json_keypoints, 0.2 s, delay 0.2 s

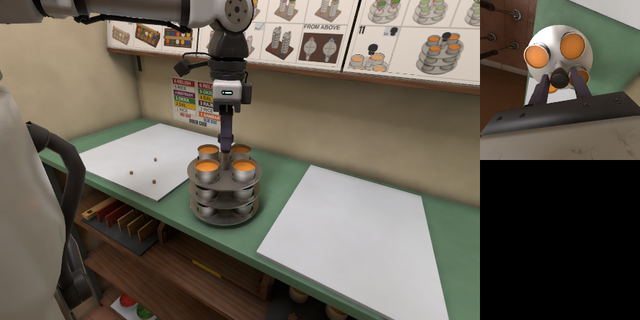R 649 114 175, 0 0 -100, 85 52 0, 42. Camera 274 -114 364, 78 40 -48, 48 -88 5
{"arm": {"points": [648.5, 113.8, 295.1, 622.4, 97.8, 175.0, 675.3, 130.1, 175.2]}}

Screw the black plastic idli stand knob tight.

{"arm": {"points": [648.6, 114.0, 295.2, 632.5, 103.4, 175.1, 665.1, 124.8, 175.2]}}
